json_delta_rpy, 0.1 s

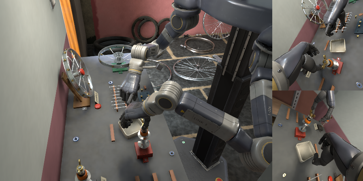R 414 -117 956, 13 11 -99, 76 63 17, 23, tips 16 21 106, 16 73 108, 6 44 74, -10 40 66, -21 39 60. L 478 37 1006, 0 0 -100, -50 87 0, 43, tips 14 -20 124, 21 -78 125, 4 -78 126, -12 -79 122, -28 -81 110. Base. Camera 749 489 1617, -39 -66 -64, -86 51 0

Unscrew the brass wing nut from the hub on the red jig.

{"right": {"position": {"x": -0.4, "y": 0.3, "z": 0.2}, "grip": 0.24}, "left": {"position": {"x": -10.6, "y": -4.8, "z": -0.2}, "grip": 0.48, "thumb": {"thumb_x": 1.5, "thumb_y": 1.0, "thumb_z": -0.5}}}
